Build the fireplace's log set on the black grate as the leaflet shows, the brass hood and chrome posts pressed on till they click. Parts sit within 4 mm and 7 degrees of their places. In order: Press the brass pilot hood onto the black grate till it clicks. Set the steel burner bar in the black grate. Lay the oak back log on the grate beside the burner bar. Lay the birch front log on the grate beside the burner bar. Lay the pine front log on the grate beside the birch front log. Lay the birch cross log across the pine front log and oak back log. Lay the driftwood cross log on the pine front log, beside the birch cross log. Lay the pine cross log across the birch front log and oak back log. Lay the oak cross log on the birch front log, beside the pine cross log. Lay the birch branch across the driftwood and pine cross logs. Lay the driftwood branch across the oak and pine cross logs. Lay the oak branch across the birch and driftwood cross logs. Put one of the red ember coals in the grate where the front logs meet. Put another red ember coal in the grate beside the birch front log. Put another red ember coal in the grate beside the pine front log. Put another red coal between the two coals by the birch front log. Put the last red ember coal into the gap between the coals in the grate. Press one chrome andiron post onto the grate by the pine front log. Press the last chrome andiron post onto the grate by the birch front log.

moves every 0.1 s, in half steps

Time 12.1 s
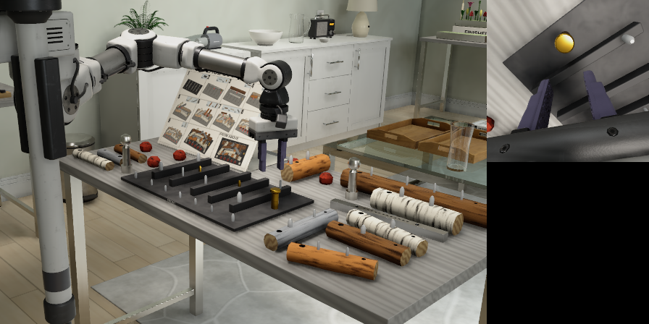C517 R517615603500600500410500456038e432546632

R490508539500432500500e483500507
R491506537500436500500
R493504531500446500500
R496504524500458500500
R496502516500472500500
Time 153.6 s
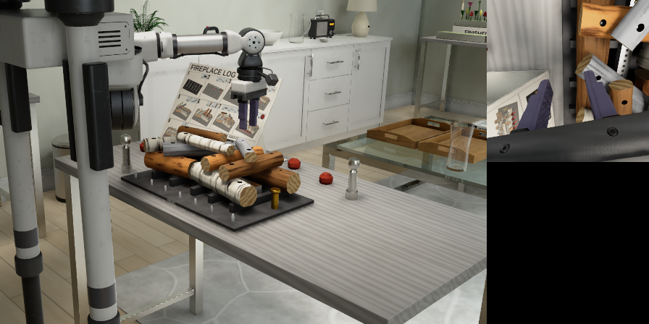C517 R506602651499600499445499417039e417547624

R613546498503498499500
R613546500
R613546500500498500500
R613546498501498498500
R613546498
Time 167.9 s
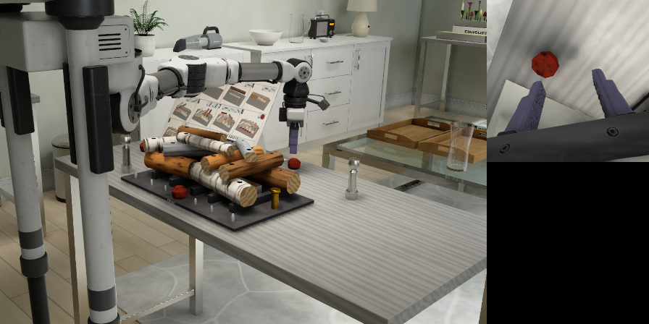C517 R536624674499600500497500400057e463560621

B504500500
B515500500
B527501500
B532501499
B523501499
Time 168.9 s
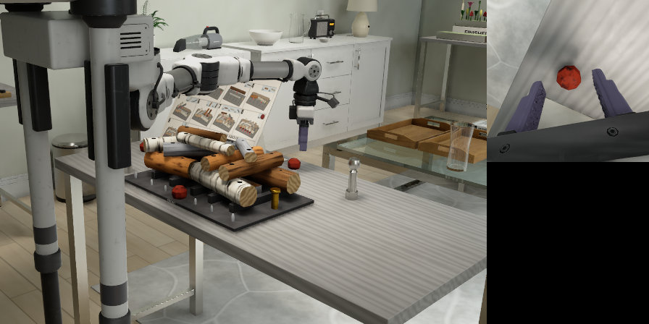C517 R544624681499600500496500400057e471560629

hold
R498500499
R493510502
R484520503
R477540505
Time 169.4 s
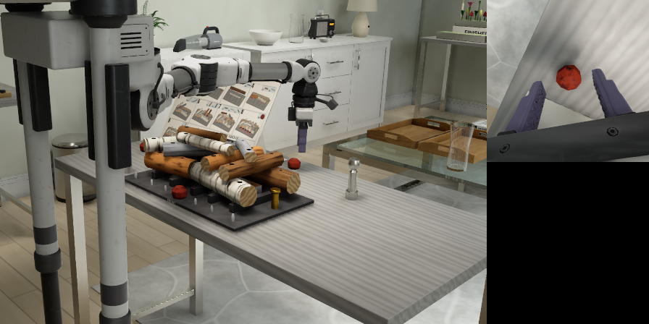C517 R543625682499600500496500400057e470561629

R473554505
R482558504
R489550502
R498534499
R500520500
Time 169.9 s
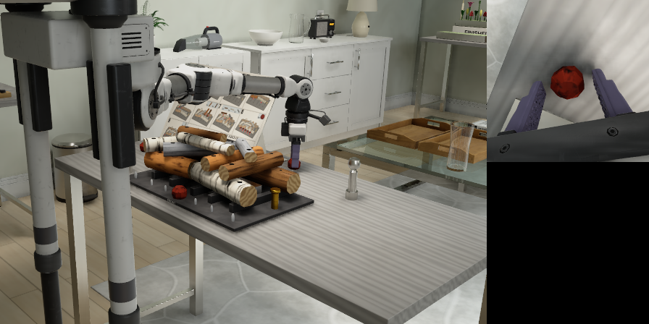C517 R539637682499600500497500400057e466567630

hold
hold
hold
R500500500500498500460
R500500500500498500460
R500500500500500500460
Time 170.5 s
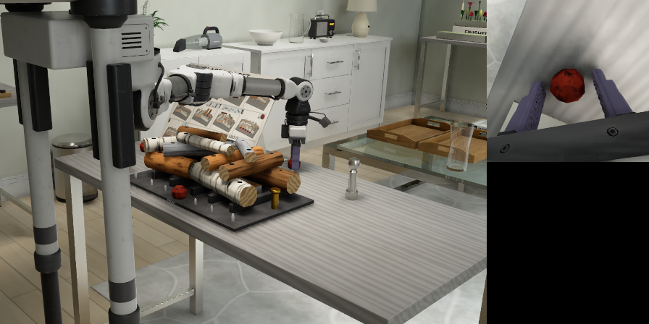C517 R539638682499600500497500400057e467567630

hold
hold
R500500500500500500460
R500500500500500500490
R500500500500500500490
R500500500500500500490
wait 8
R500494500
R501488496501500498500
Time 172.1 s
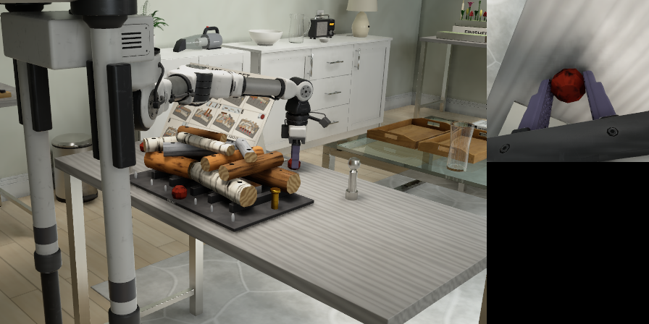C517 R539638682499600500497500400037e467567630

R503478486499498497500
R508470471498496499500
R514464448500492500500
R521462429500490500500
R527464408500488500500
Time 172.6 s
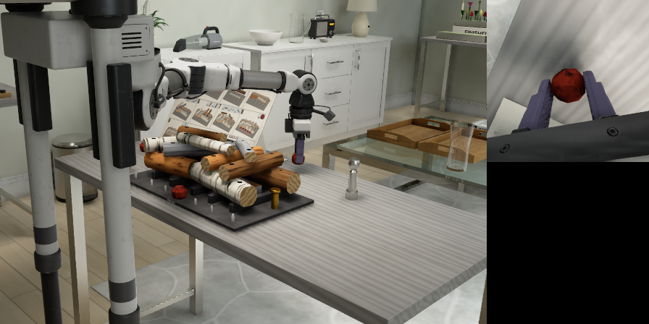C517 R542631673500600501501501400037e462563632

R530468394498488499500
R527470384498486499500
R520470384497484501500
R508470384497484501500
R499470383497486501500
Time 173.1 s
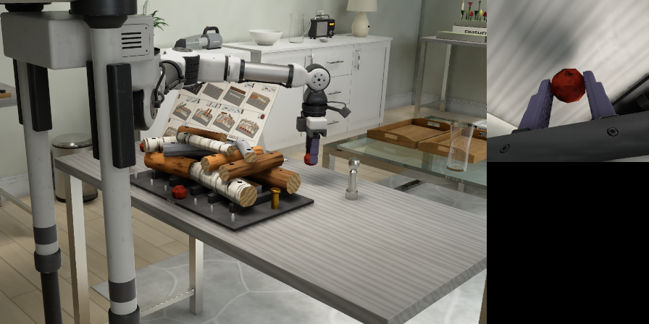C517 R548623645500600500514500401037e458556632

R487470383498484499500
R480468383500484500500
R474470382500484500500
R474470382497484501500
R472470384497484501500e494480498
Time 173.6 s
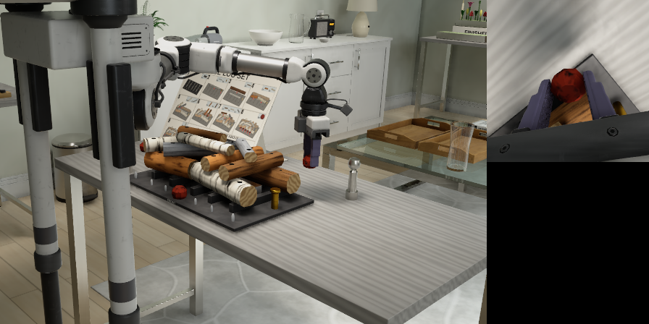C517 R543615616501600500527500404037e454550632

R472468384497484501500e499480497
R466468386500484500500e504476495
R461468388498484499500e502472494
R453470394498486499500e500472494
R449472399497486501500e502476494
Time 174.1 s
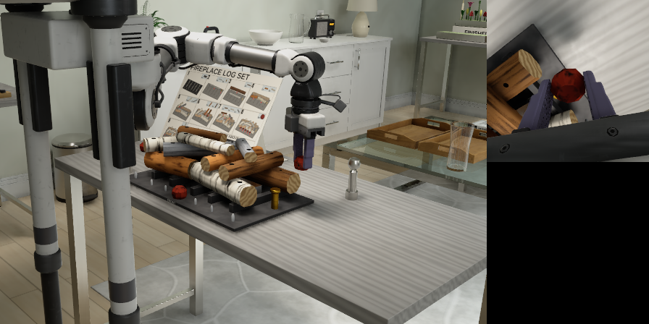C517 R534607588501600500540500408037e454543631

R452476415499488502500
R458482432499490502500
R472488454498494499500
R482492472498496499500
R492496487
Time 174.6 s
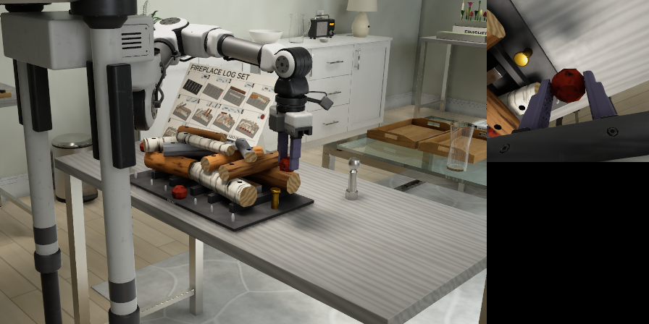C517 R524603573501600500546500411037e454539630

hold
hold
hold
B499502500
B496507500
B491515500
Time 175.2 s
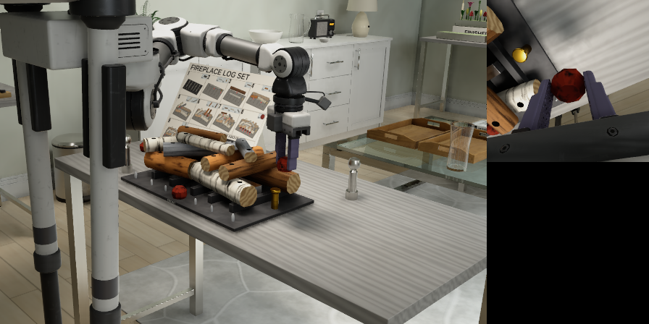C517 R523603573500600500547500411037e453539630

B485524500
B481532500
B478537500
B476540501
B475542501
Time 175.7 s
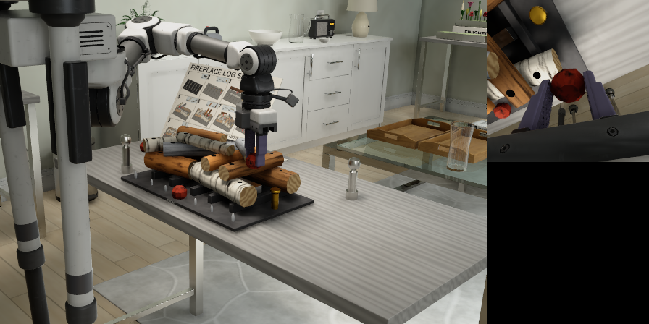C517 R503603579501600500547500412037e436539635

B476541500
B477539500
B480534500
B483529501
B488522500
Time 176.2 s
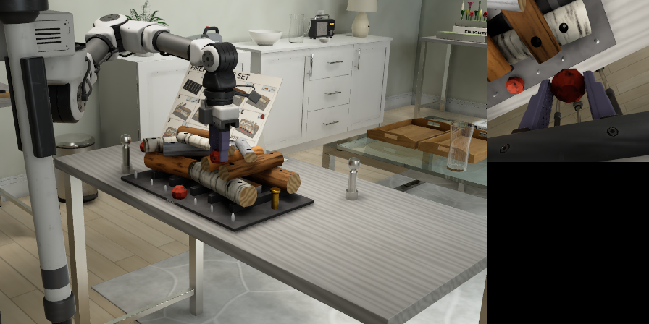C517 R484603585501600500547499412037e415539642

B492513500
hold
hold
hold
hold
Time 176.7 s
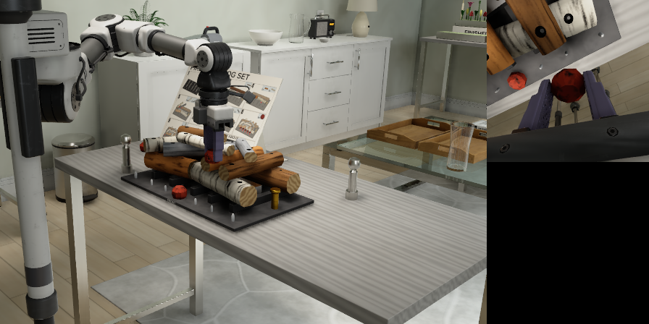C517 R482603585501600500547500412037e411539642

hold
hold
R501494496
R502490494499500502500
R505494491
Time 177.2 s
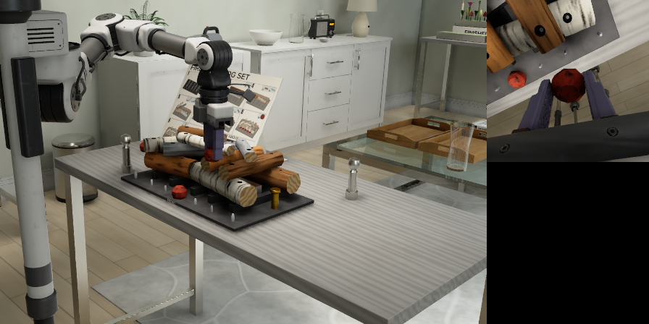C517 R482602585500600500547500412037e412538642

R507506487
R509522486500498500500
R507534486
R507544487
R505548491
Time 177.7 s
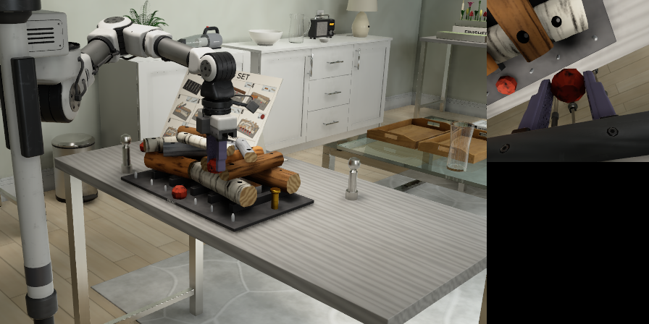C517 R484609581500600499547500412037e417540642

R501538496
R501524498
R500510500
hold
hold
hold
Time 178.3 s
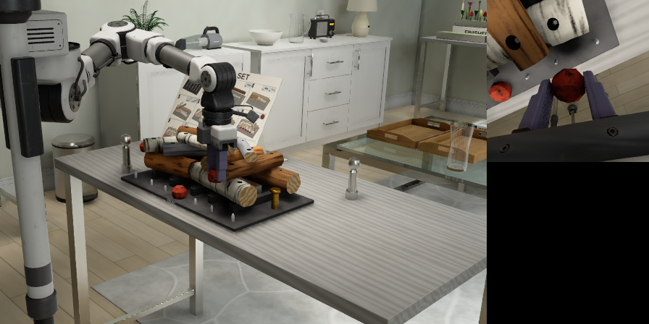C517 R484613581500600499547500412037e418542642

R497510503502500501500
R495524507
R491544514
R489560519
R489564519
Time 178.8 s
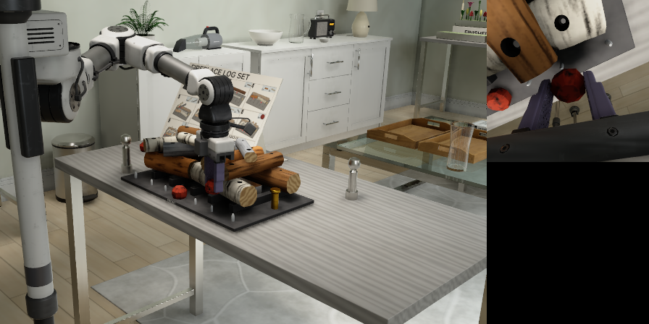C517 R482623584499600500547500412037e417546643

R490558516
R494540511
R496524505
hold
R500502500
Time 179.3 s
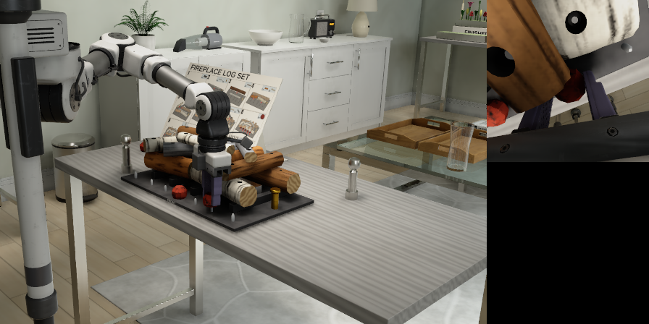C517 R481630586500600500547500412037e415550644

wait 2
R500500500
R501502498
R501506498
R500510500
R500510500
R500510500
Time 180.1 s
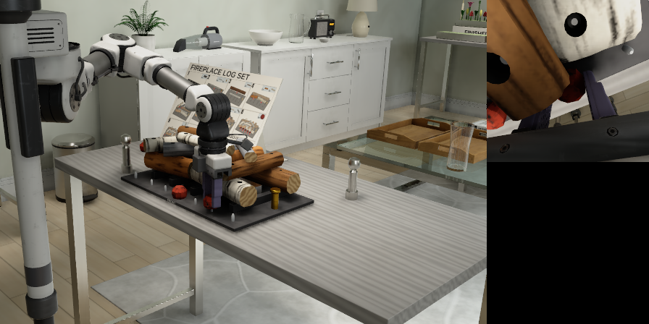C517 R481632585500600500548500412037e416551644

R500512500
R500512500
R500512500
R500510500
R498510499
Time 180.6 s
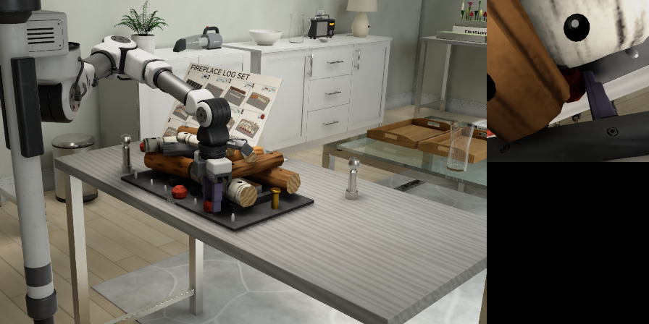C517 R481634585500600500548500412037e417552644

R498510499
R498512499
R500500500
hold
hold
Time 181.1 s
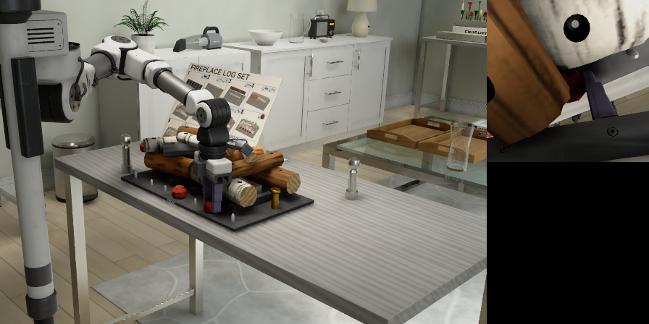C517 R481634585500600500548500412037e417552644

hold
hold
hold
R500500500500500500510
hold
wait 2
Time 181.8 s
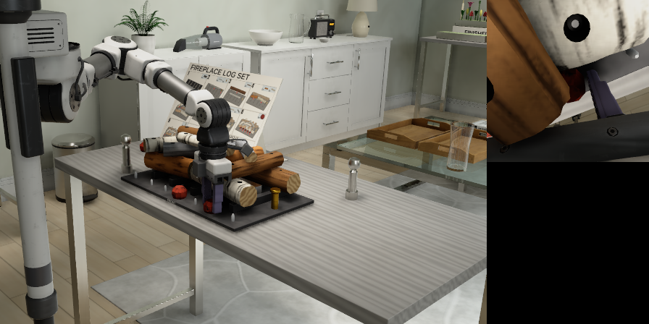C517 R481634585500600500548500412047e417552644

hold
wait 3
R500492500
R498480499
R494462506501498498500
R486448516
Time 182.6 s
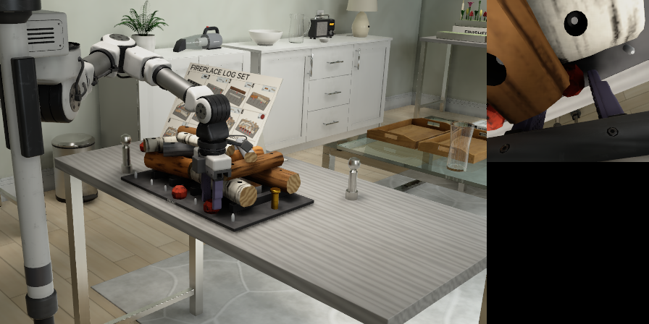C517 R481631586500600500548500412047e415550644

R472436530500494500500
R459432543497492501500
R445434559498488499500
R435440570500486500500
R427444578500484500500
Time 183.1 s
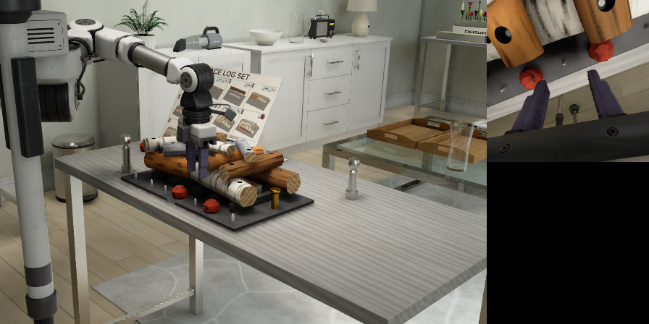C517 R470615598501600500555499416047e393541644

R427444580499484502500e372486478
R429448581499484502500
R430452583499484502500
R434462589500484500500
R438470595500482500500
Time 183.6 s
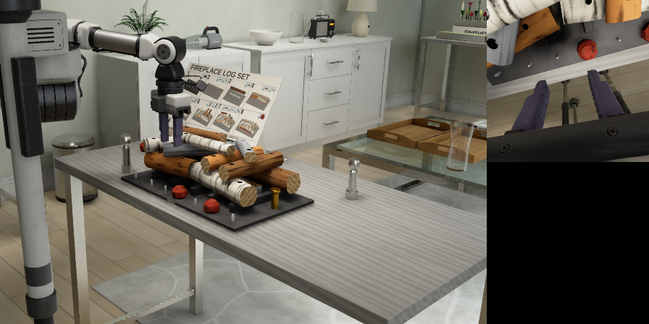C517 R452602618501600500566499425047e363538636

R446482604502482501500
R452490610501482503510
R455498614501482503500
R457500614500482500500
R457500614500482500500
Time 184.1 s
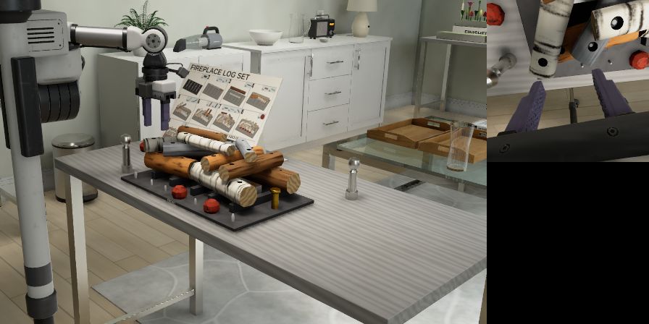C517 R440600645500600499577499436057e350540630

R457500614502482501500
R457500614502480501500
R457502614502480501500
R459504615502482501500
R461508614502482501500e516518514
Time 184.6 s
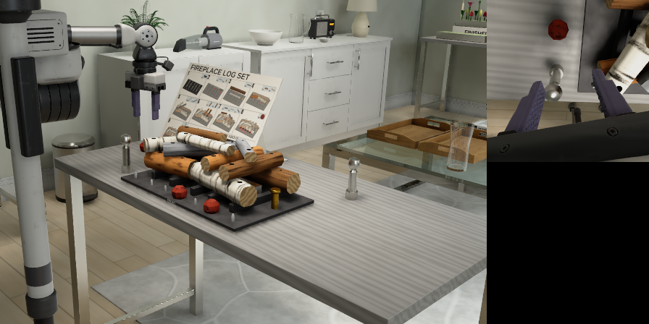C517 R429600673500600499586500449057e350542630

R467518609502482501500
R472530607502484501500
R482546604502486501500
R487558602503486499500
R493568597502486501500
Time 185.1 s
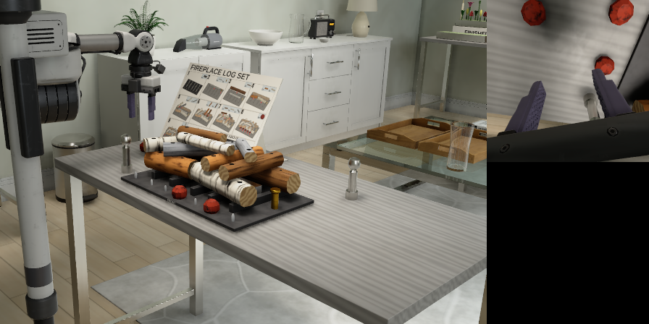C517 R422609700500600499592499462057e358549636

R495568592502486501500
R498560578502488501500
R499548563503490499500
R501534545
R503520529502498501500
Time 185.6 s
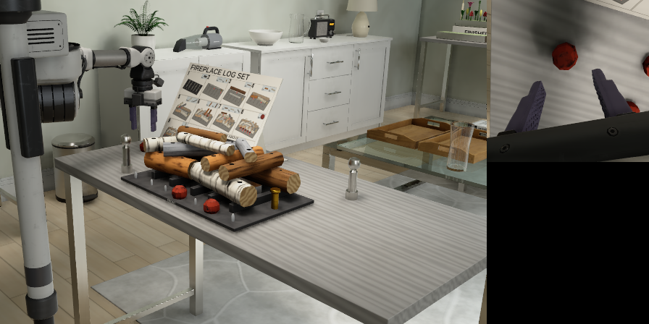C517 R420622718501600499596499471057e371558642

R502510511
hold
R500500500
hold
hold
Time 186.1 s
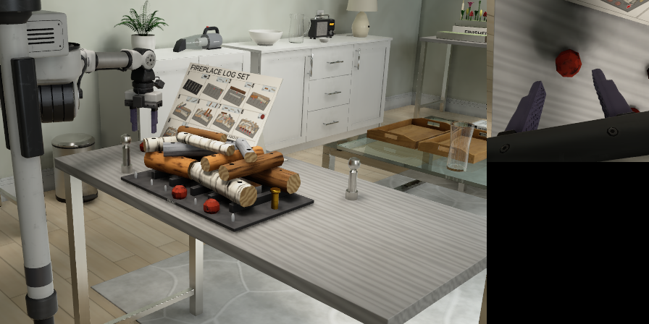C517 R420624719500600499596500471057e373559643

R502510501502498501500
R503522499
R503544499
R503556499
R503558499
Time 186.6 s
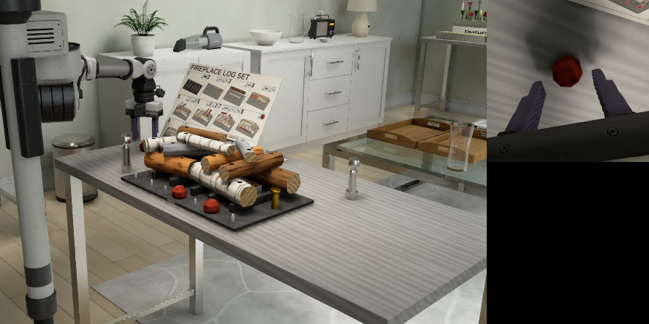C517 R421633719500600500596500472057e373562643

R502548501
R500532500
R499516502
R499504502
R500502500
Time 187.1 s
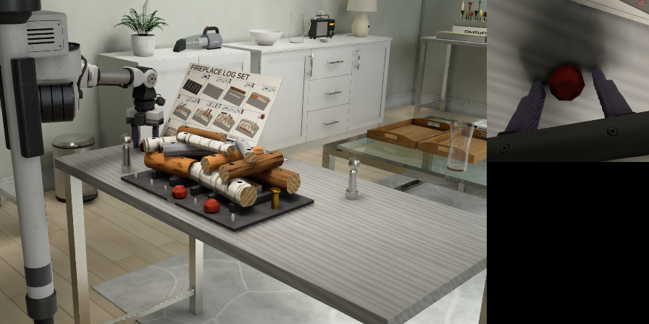C517 R421638719500600500596500472057e374566643

hold
R498500499500500500460
R498500499500500500460
R500500500500500500460
hold
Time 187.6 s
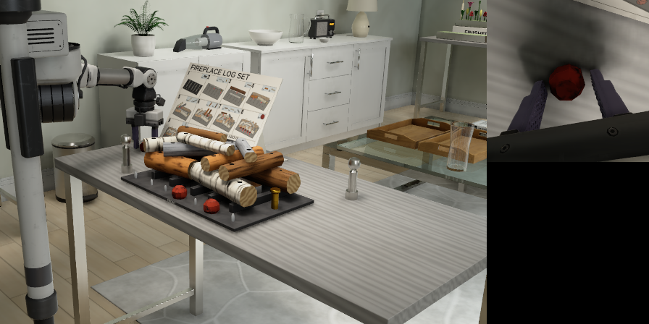C517 R421638719500600500596500472046e374566643

R500500500500500500460
R500500500500500500461
hold
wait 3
R498492495
R496484488498500499500
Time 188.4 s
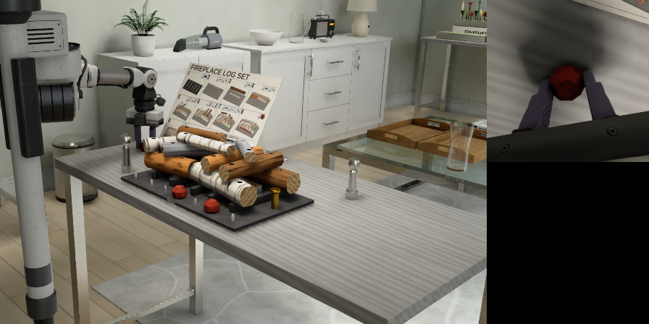C517 R421638719500600500596500472037e373566643

R492468476
R489456464
R483436452
R481424440
R479414435
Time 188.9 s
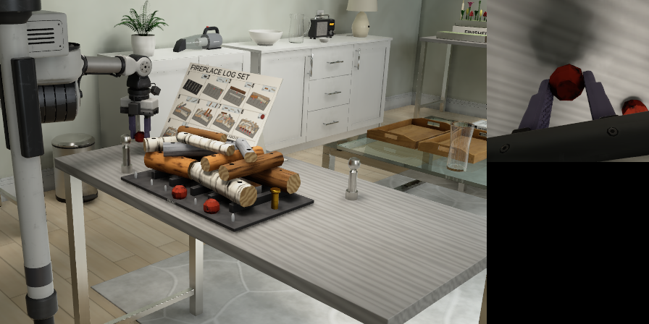C517 R418625709500600500596500472037e362558639

R478412431
R479412429
R480416425
R486426421e450464461
R494440415e456470463
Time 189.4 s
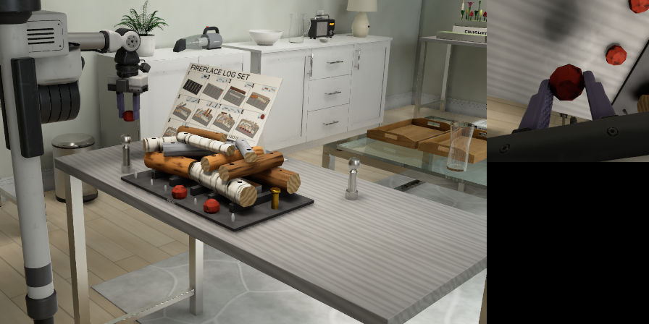C517 R413605691500600501596500471037e347546629

R508458407
R515474399
R524488392
R527496389
R532500388496500499500
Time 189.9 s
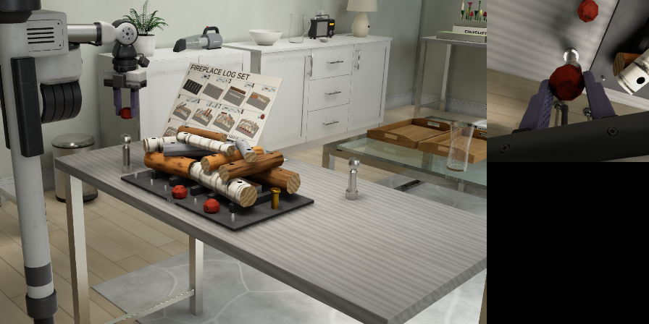C517 R417598666500600501596501471037e339540620

R532504388
R534514393
R536524400
R540542412
R544556420
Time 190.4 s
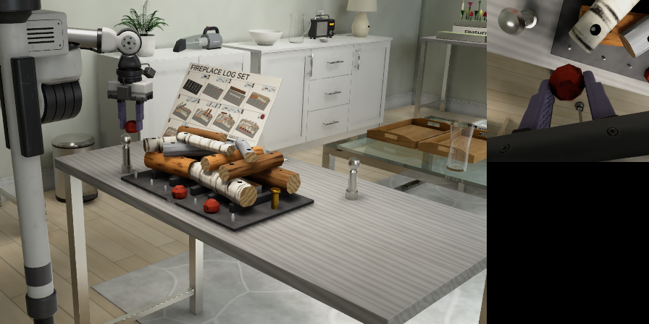C517 R425603641500600500596500471037e338538619

R546568430
R543572439e537528539
R537566450e533534537
R531554460e535526532
R522536474e526516522
